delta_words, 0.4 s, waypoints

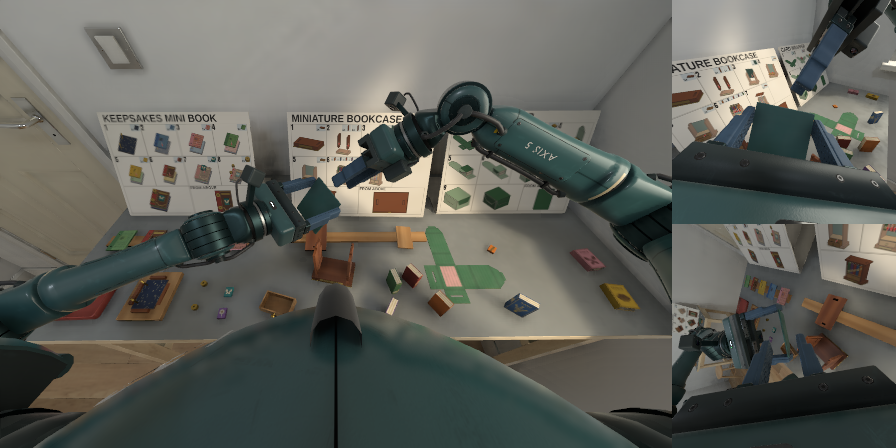R 19 271 336, -74 67 9, 59 57 57, 34. L -30 309 332, 77 19 60, 57 21 -79, 79. Base. Head 0 50. Camera 539, 0 76 65, 100 0 0

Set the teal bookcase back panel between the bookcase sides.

R left 34 down 37 near 1 L right 0 close 3
